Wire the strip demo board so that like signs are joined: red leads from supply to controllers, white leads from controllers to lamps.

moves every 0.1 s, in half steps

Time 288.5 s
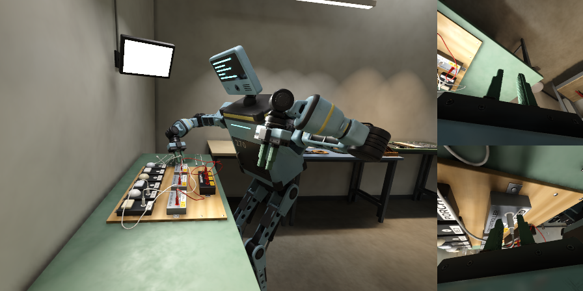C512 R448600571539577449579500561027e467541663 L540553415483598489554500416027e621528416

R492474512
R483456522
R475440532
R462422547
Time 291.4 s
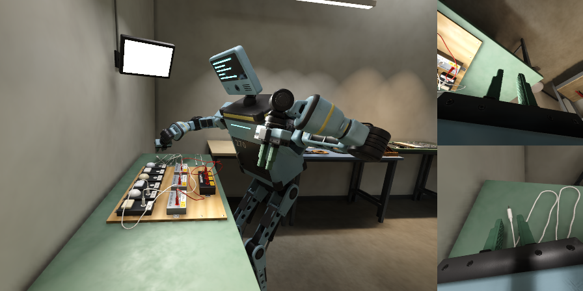C512 R397597630459564565585500553027e462547657 L540553415483598489554500416027e621528416

R493504508
R486510517
R478524529
R473536538
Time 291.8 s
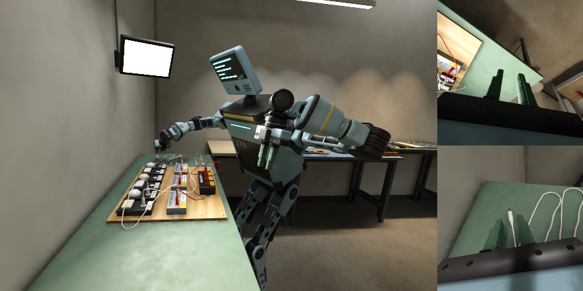C512 R395599633459564565585500553027e462547658 L540553415483598489554500416027e621528416

R474544536
R479546527
R486542519
R493536510
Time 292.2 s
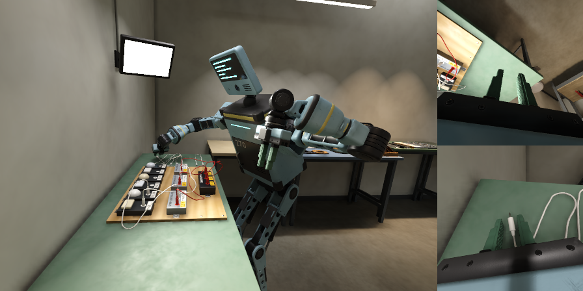C512 R390608640459564565585500553027e462549657 L540553415483598489554500416027e621528416

R497526503497500501500
R497516501
hold
R500506500
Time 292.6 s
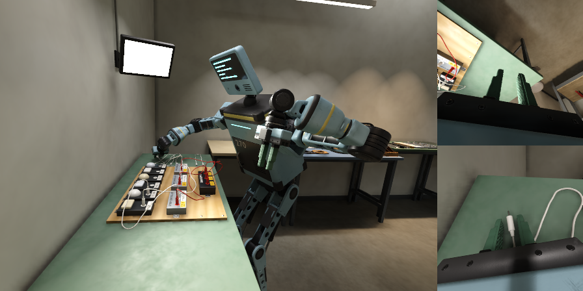C512 R389612640459564565585500553027e462550657 L540553415483598489554500416027e621528416

hold
hold
R500506500500500500473
hold
R496506499498498499500
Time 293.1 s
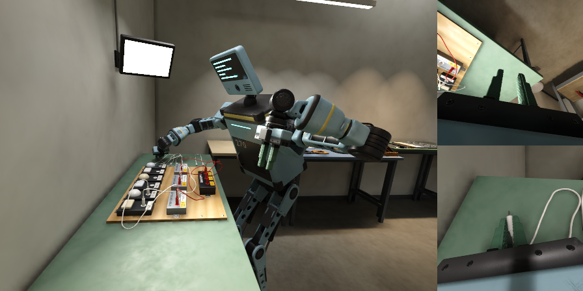C512 R390612641460564565585500553011e462550657 L541553415483598489554500416027e621528416

R494506498
hold
hold
hold
R496494499
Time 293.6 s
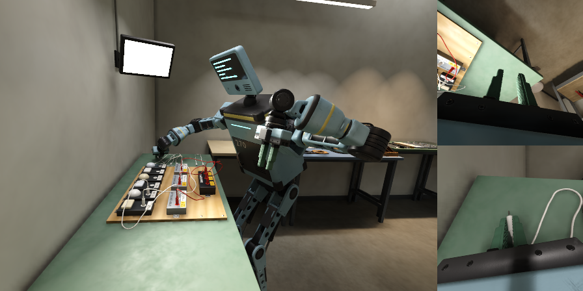C512 R389612641459564565585500553011e462550657 L540553415483598489554500416027e621528416

R497480497
R499450497
R503422497
R507396490493506496500
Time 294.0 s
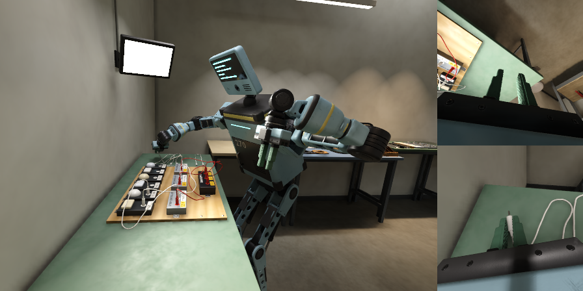C512 R389600640460565564585500553011e463546659 L540553415483598489554500416027e621528416

R511380480486512491500
R516374463477516486500
R522384452473518485500
R519418454476516488500
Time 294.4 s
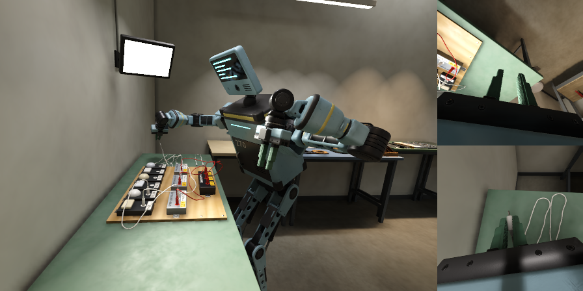C512 R392577633471577557590501544011e461542658 L540553415483598489554500416027e621528416

R514456463482512492500e482482484
R510474468485508493500e487468489
R512474470485508493500e487460489
R512474468485510493500e490458493
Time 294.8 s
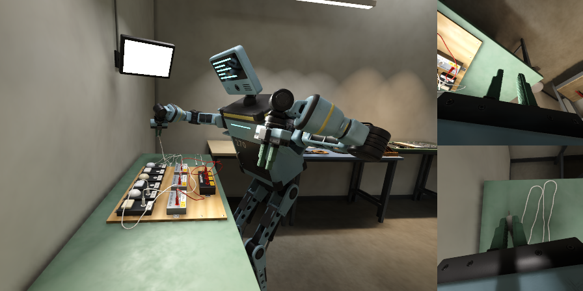C512 R395569626480584550593500538011e458536655 L540553415483598489554500416027e621528416

R510472470485510495500e490462491
R516466449477514493500e486460485
R529460415464520488500e479460474
R537460392456526488500e479470472
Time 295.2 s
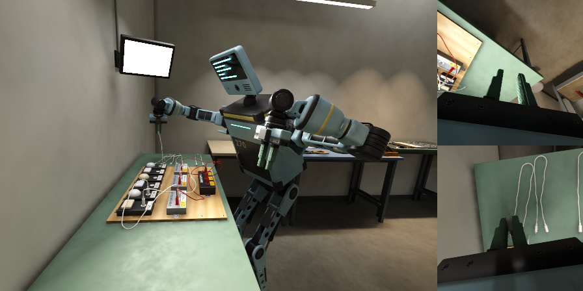C512 R400560611492594532597500524011e455528651 L540553415483598489554500416027e621528416

R539466378451530491500e479480472
R538478374450530492500
R539490372449530494500
R536500373448530498500
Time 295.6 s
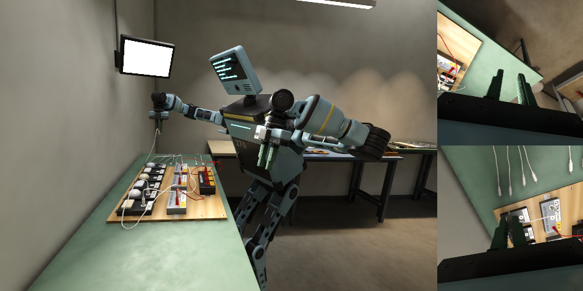C512 R409556584500600497600500502011e451525646 L540553415483598489554500416027e621528416

R534510372448530500500
R532522374448530504500
R529534377449530507500e506520513
R526552385448530511500e510520514
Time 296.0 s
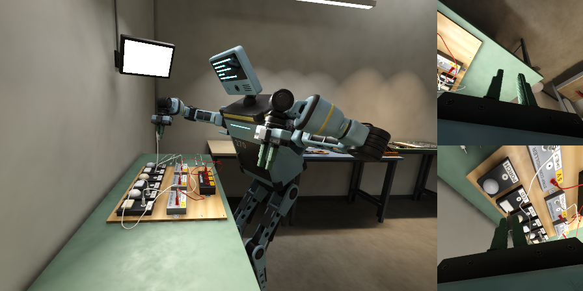C512 R416562558492592462598500479011e451529647 L540553415483598489554500416027e621528416

R521572393450530513500
R517588413456524513500
R513602439469518511500
R508596463480510508500
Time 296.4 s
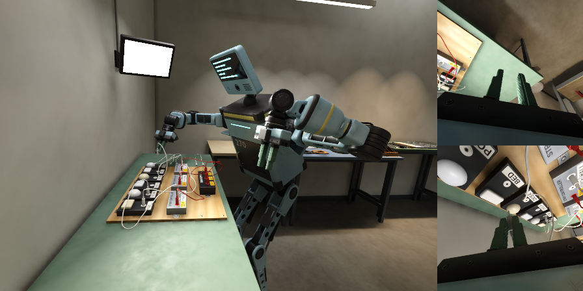C512 R419579542478579443593499464011e452536648 L540553415483598489554500416027e621528416

R506584481
R502562492
R501542498
R500522500
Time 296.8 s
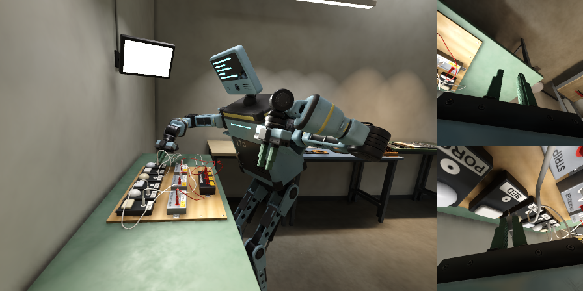C512 R420592539476576440593500463011e452541647 L540553415483598489554500416027e621528416

R500510500
R500502500
hold
hold
R499504502
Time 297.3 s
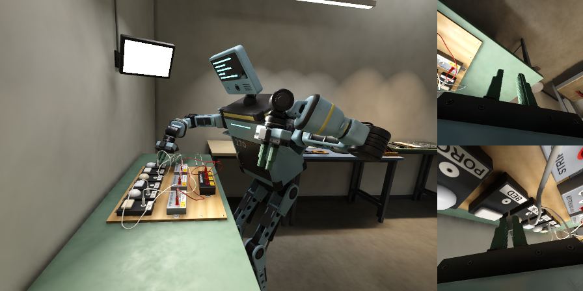C512 R420594539476576440593500463011e452542647 L540553415483598489554500416027e621528416

R499508502
R499512502
R499514502
R499516502
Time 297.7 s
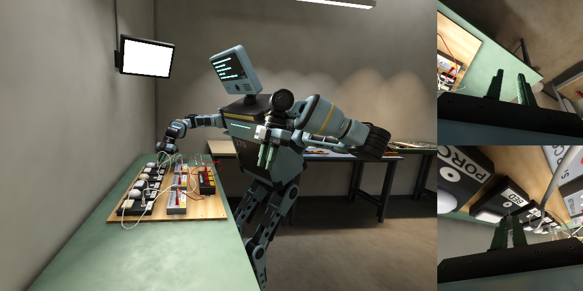C512 R420596540476576440593500463011e452542647 L540553415483598489554500416027e621528416

R500516500
R500514500e498498499
R500514500
R500512500
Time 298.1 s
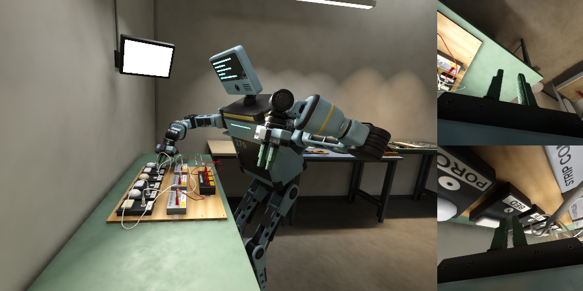C512 R420599540476576440593500463011e452543647 L540553415483598489554500416027e621528416

R502510501
R500508500
hold
hold
R500512500
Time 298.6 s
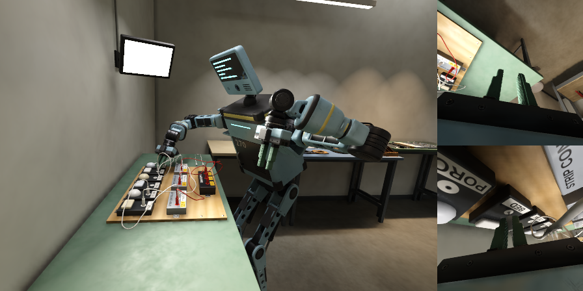C512 R420600540476576439593500463011e452543647 L540553415483598489554500416027e621528416

R500518500
R500522500
R500522500
R500528500
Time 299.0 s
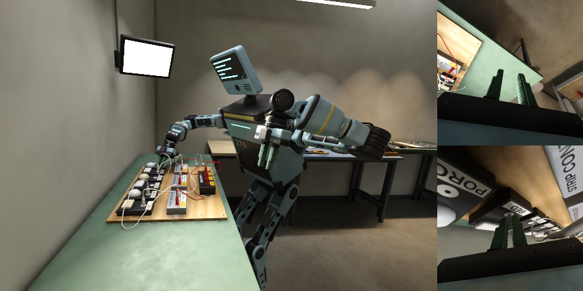C512 R420601540475575439593500463011e452544647 L541553416483598489554500416027e621528416

R500532500
hold
hold
hold
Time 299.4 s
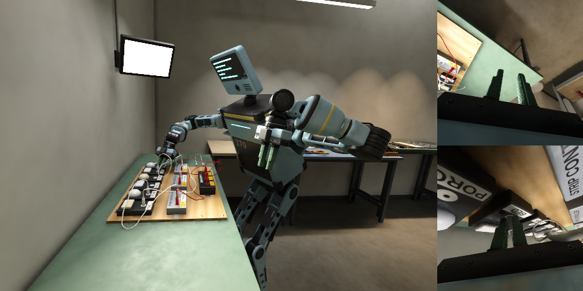C512 R420603540475575438593500463011e452544647 L541553416483598489554500416027e621528416

hold
R500516500
R500510500
R500502500
R500496500
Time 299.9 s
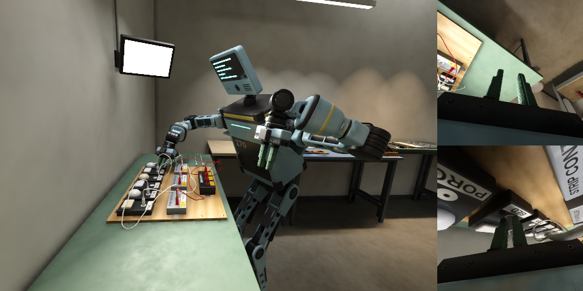C512 R420603540476576439593500463011e452544646 L540553415483598489554500416027e621528416

hold
hold
R500496500500500500516
hold
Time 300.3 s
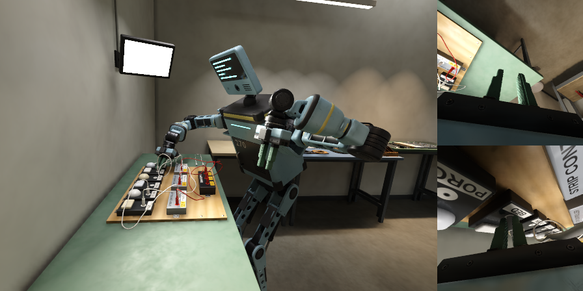C512 R420603540476576440593500463012e452544646 L540553415483598489554500416027e621528416

hold
hold
hold
hold
R502490507
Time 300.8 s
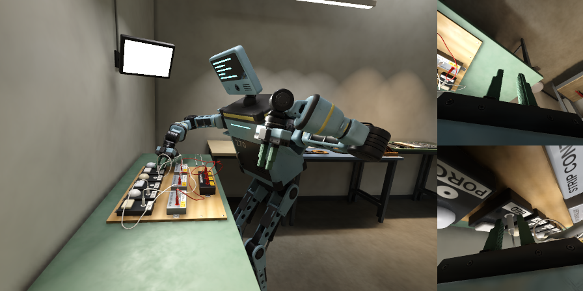C512 R420602540476576440593500463027e452544646 L540553415483598489554500416027e621528416

R506478514
R510458528
R512440542
R506420561500502500500
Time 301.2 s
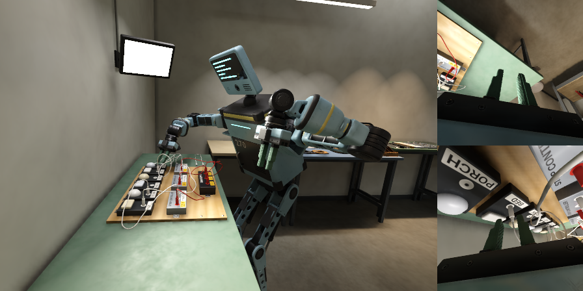C512 R422591547476576440593500463027e456540652 L540553415483598489554500416027e621528416

R497410575503508499500
R486424575513524494500
R481448567521542488500
R481468559522550484500
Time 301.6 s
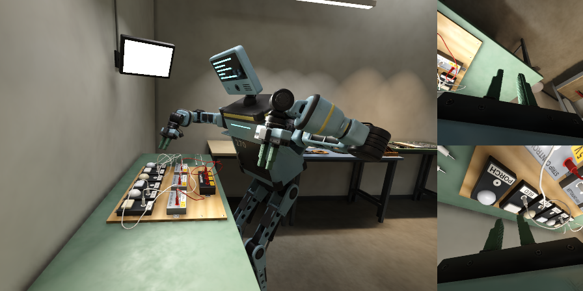C512 R419578561470582451585500447027e463534660 L540553416483598489554500416027e621528416

R486478556523552482500
R492484556521552479500
R496486553519552479500
R497490549516550478500e484488484
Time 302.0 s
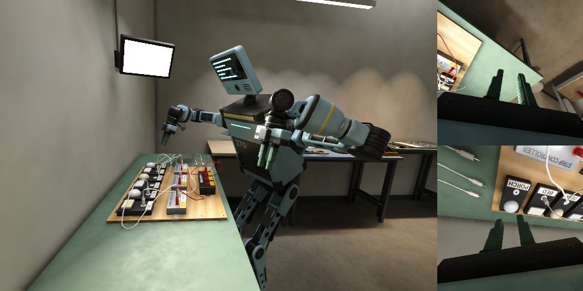C512 R417573575470593479555499417027e461533658 L540553415483598489554500416027e621528416

R497490547514550475500
R500492546512550475500
R502496545509552473500
R501498542507550473500
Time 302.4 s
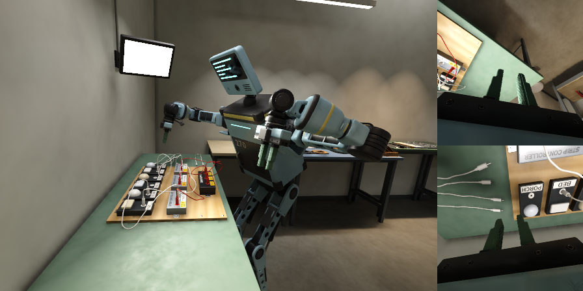C512 R417572585484599496520499402027e459531656 L540553415483598489554500416027e621528416

R502498540505550472500
R503498537501550471500
R504498535498550472500
R502500534496550472500
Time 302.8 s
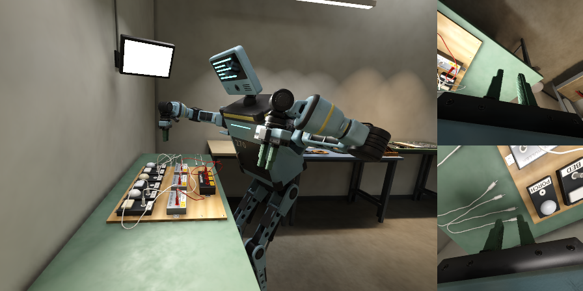C512 R418571591502600499487499401027e458531656 L540553415483598489554500416027e621528416

R502502532494550473500
R501502530491550474500
R500502527487550475500
R498504525485550476500
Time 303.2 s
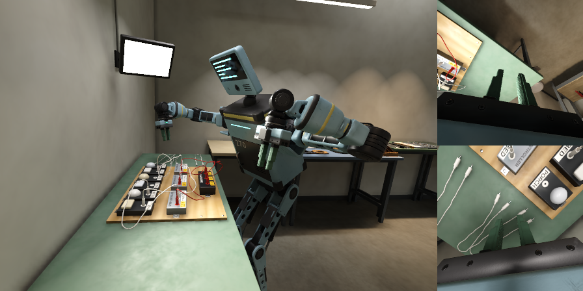C512 R418571598519597488451499413027e461532658 L540553415483598489554500416027e621528416

R499506523484550478500
R497508522481550479500
R495510522479550481500
R494512519478550483500
